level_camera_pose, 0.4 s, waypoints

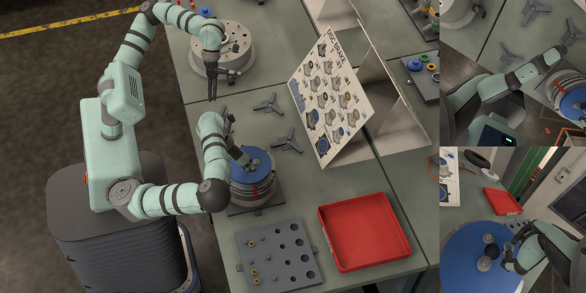R -23 1512 1027, 15 98 14, 68 0 -73, 8, tips 15 24 91, 15 53 91, 5 37 55. L -121 1433 1276, 0 41 -91, 19 -89 -41, 71, tips 101 -4 42, 19 -89 104, 4 -85 108. Base. Camera 2545, -6 80 59, 100 7 0
R494878507515598514568500427008t500500500i500500500m500500500 L470858569500541409519411459071t500500500i500500500m500500500 B500500500

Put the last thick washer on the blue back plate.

R494879507513598513568500427000t500503499i500497499 Li500499500m500499499
